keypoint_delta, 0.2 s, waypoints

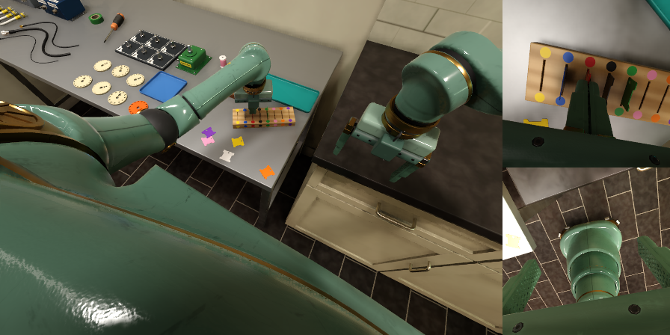R 237 387 222, 0 100 0, 85 0 -53, 110. L 5 552 520, -1 98 18, 100 0 4, 0. Camera 606, 0 88 47, 100 0 0

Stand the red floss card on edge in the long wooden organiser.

R500500500 L500506502495500498504500499
